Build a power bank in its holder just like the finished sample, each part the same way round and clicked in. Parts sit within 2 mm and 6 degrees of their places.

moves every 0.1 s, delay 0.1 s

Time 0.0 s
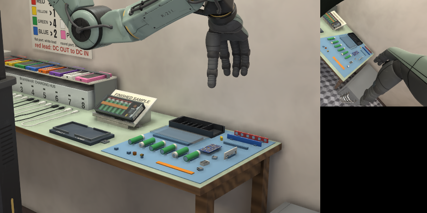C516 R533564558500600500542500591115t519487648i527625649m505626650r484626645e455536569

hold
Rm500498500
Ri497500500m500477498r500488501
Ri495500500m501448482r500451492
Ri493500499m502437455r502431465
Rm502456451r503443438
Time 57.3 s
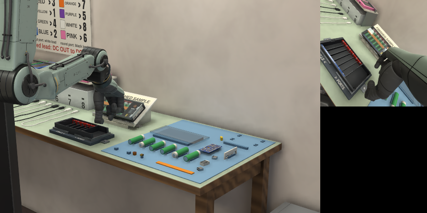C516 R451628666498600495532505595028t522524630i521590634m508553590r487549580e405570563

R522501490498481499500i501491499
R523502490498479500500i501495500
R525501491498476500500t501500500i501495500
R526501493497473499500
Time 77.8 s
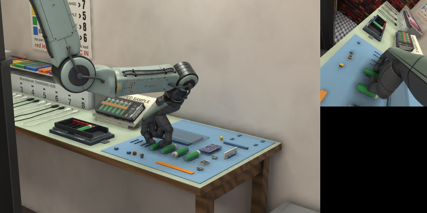C516 R494642644509599492431512572007t522538629i524575630m508552589r487548580e437569592

Ri500496500
Rt500498500i500496501
Rt500499499i500499500
Rt501503498i501496498m500500498r500500498
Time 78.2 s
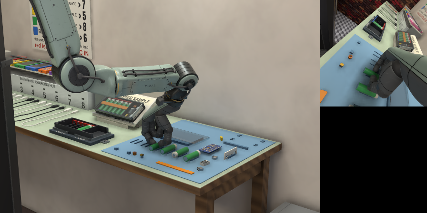C516 R494642644509599492431512572003t522539629i524571631m508552589r487548580e437569592

Rt501507497i501494496m500500496r500500496
R500499500t501508496i501493496
R500492500t501510496i501492496m500500496r500500496
R498485501m500500496r500500497
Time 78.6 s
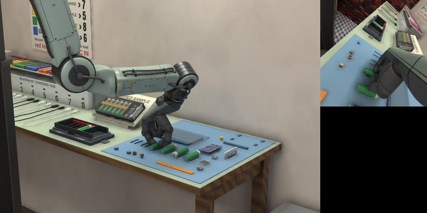C516 R494641644509599492431512572003t522539629i524571630m508552585r487548576e437569592

R490479506502500501500m500500496r500500497
R479476511503499502500m500500496r500501497
R466481519505499504500
R455487526507499505500m500500496r500501497
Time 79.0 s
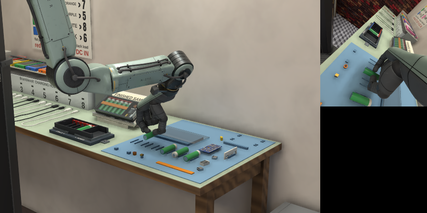C516 R487632648508600496430509571003t522539629i524571631m508552580r487549572e434570591

R450493529508499506500
R449497529508499506500m500501498r500501497
R449499529508500507500
R449500529509500507500
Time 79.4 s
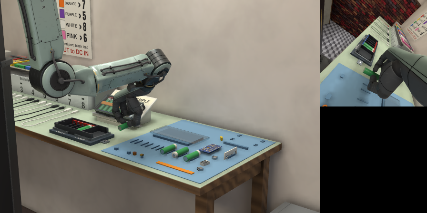C516 R465629661500600506429496571003t522539629i524571631m508553577r487550568e424572588

R449500529509499507500m500501499r500502499
R448501529509499507500
R449501529509500506500
R448501529509500506500
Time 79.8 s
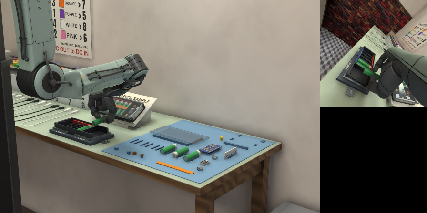C516 R443629674490598518430481569004t522539629i524571631m508554576r487552567e417572583

R450499529509500507500
R452499527509500507500
R459498523508500506500
R468497518506500505500
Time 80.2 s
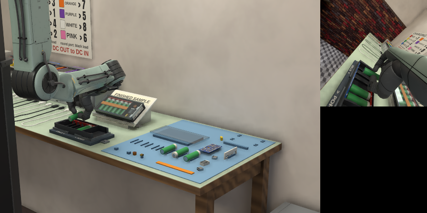C516 R421629687482594528432468565004t522539629i524571631m508554576r487552567e415572580

R480501511504500503500
R490506505
R497505502
R499502501501500501500
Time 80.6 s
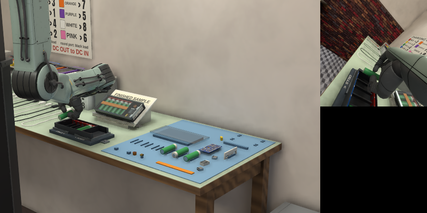C516 R413630691479592532433463564004t522539629i524571631m508554576r487552567e415572580

hold
hold
R500505500
R499511500500501500500
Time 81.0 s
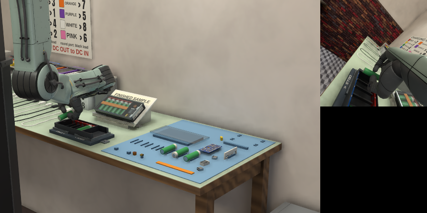C516 R413630692479592533433462564004t522539629i524571631m508554576r487552567e415572580

R499511501
R500507500
R500505499498500502500
R500504499495500504500
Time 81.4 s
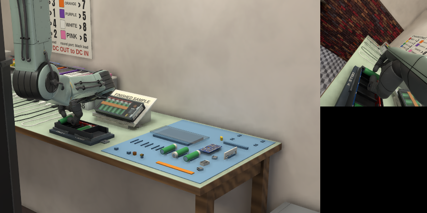C516 R413634692478592533434462564004t522539629i524571631m508554576r487552567e415572580

R500504501494500505500
R501505501494500505500
R501503501496500503500
hold
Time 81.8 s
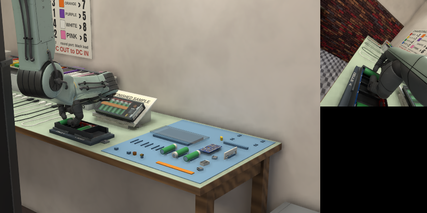C516 R413636692472593525436463568004t522539629i524571631m508554576r487552567e417572585

hold
Rt501508496i501494497
Rt500503499i500498499
Rt500499500i500501500
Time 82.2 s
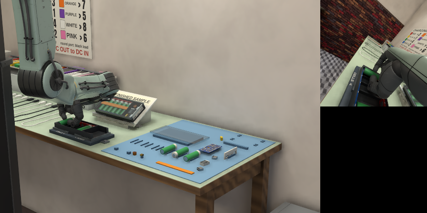C516 R413636691472593524436463568004t522539629i524571631m508554576r487552567e417572585

hold
Rt500498500
Ri500502500m500500501r500500501
R500498500t500499500
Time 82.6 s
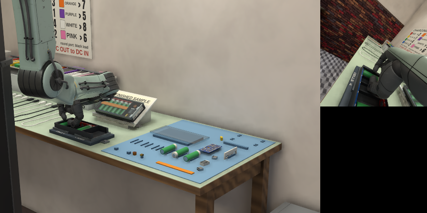C516 R413636691472593524436463568006t522538629i524572631m508554576r487552567e417572585

R500491500m500499502r500499502
R502485499m500499506r500498505
R515485491499500498500t501501500m500500507r500497508
R530489483497500497500m500500507r500498508
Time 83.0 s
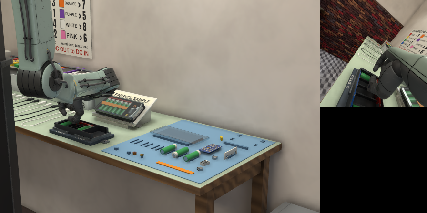C516 R414632691472593524436463568007t522537629i524574631m508553580r487550571e417572584

R544493476495500495500m500500506r500499506
R554496471494500493500m500499505
R557498469493500493500r500500502
R557499468493500493500m499500502
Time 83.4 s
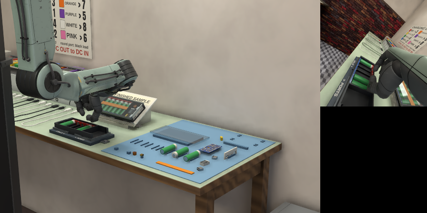C516 R434629679480596518434473570005t523538629i524574631m508552588r487549579e417572583

R557500468493499493500
R558500468492499492500m500500501
R558500469492500492500
R558500469493500492500
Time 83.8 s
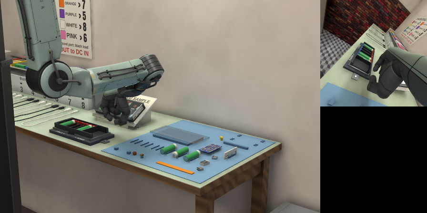C516 R460629665490599509432486572005t523538629i524574631m508552589r487549580e422572587

R558500468493499492500
R557500468492499492500
R556501469492499492500
R554502471493499493500
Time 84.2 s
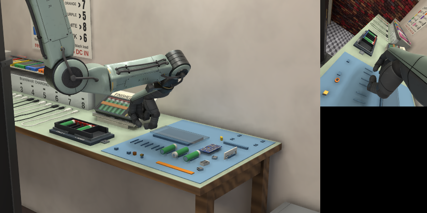C516 R485629651500600500431500572005t523538629i524574631m508552590r487549580e433570591

R547502475494500494500
R537503480495500495500
R523507487497500496500
R511509494
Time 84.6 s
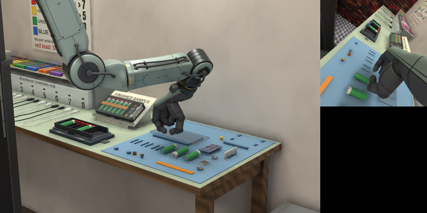C516 R504631640508599493431510572005t523538629i524574631m508552590r487549580e444567593

R503507498
R501502500499499499500
hold
hold
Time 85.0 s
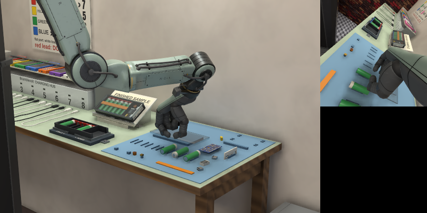C516 R506633639509599492431512571005t523538629i524574631m508552590r487549580e446567594

R496508495t500498500i500502500
R492516492500501500500
R492517493
R495514496
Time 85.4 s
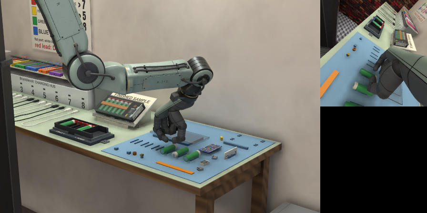C516 R504638637509599492431512572008t522537629i524575631m508552590r487549580e444567593

R498511498
R500508500
hold
hold
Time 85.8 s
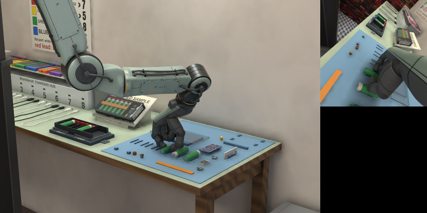C516 R503642636509599492431512572008t522537629i524576631m508552590r487549580e443568592

hold
hold
Rt500503500i500498500
Rt500506500i500495500
Ri500495500
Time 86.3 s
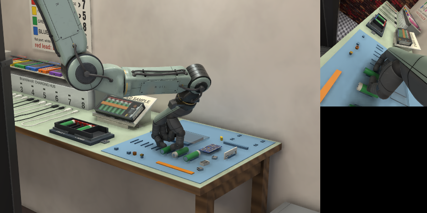C516 R503642636509599492431512572007t522537629i524575631m508552590r487549580e443568592

Ri501495500
Rt500499499i500498499
Rt501503497i501495497m500500497r500500497
Rt501507495i501492495m500499496
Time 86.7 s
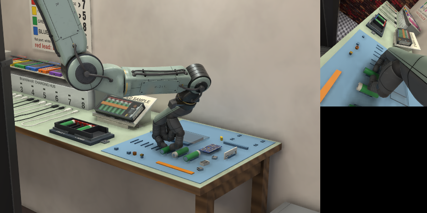C516 R503642637509599492431512572003t522540629i524572632m508552590r487549580e443568592

Rm500500496r500500496
R500499500t501509496i502491496m500500496r500500497
R500492500m500500496r500500497
R498484501m500500496r500500497
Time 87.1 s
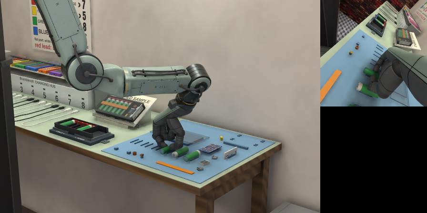C516 R503642637509599492431512572003t523540628i524571631m508552585r487549575e443568592

R489478506501500501500m500500496r500501497
R476477513503499502500m500500496r500501497
R462481522504499502500
R452487529505500503500t500509496i501491495m500501497r500501497
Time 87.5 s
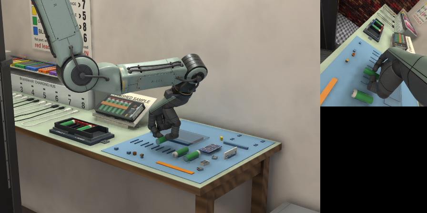C516 R498633639508600494431510572003t523540629i525571631m508552579r487550571e439569591

R446493531506500504500
R445497532507499505500
R445500532507499505500m500501499r500501499
R445500532507500505500
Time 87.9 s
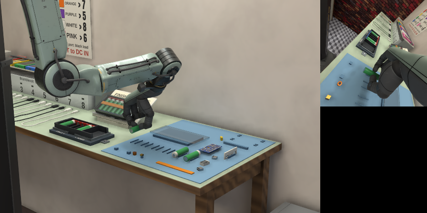C516 R475629653504600502430501571003t523540629i524571631m508553576r487551568e426571588

R446500532507500505500
R446500532508499504500
R445501532508499504500
R445501532507500505500
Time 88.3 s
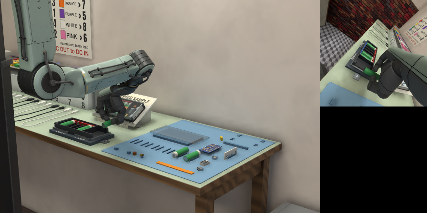C516 R451629668498599511430491570004t523540629i524571631m508554576r487552568e417572583

R446500531507500505500
R449499530507500505500
R456497526507500504500
R465497520506500504500
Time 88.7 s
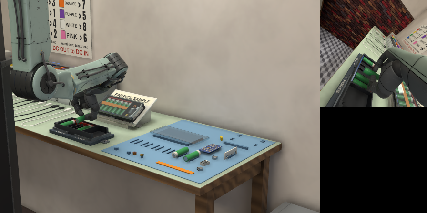C516 R428629682493598519430481569004t523540629i524571631m508554576r487552568e414572579

R478501512
R490506506
R496505502
hold
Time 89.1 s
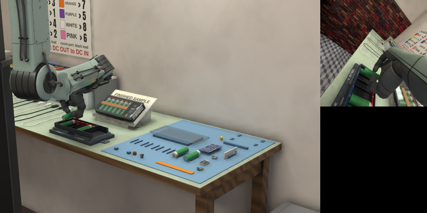C516 R417629688490597524431476568004t523540629i524571631m508554576r487552568e414572579

hold
R500500500501500500500
hold
hold
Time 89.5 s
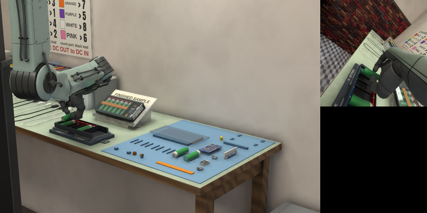C516 R417630688490596525431475568004t523540629i524571631m508554576r487552568e414572578

R501506500
R501512500
R500511500
R500507500500500501500
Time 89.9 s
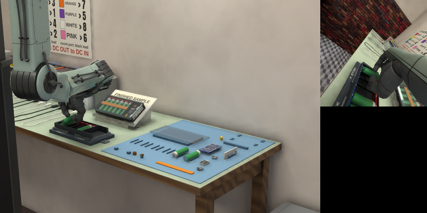C516 R417633688489596525431475568004t523540629i524571631m508554576r487552568e414572579

R499505499497500502500
R500504499495500504500
R500506500494500505500
R501508502494500505500
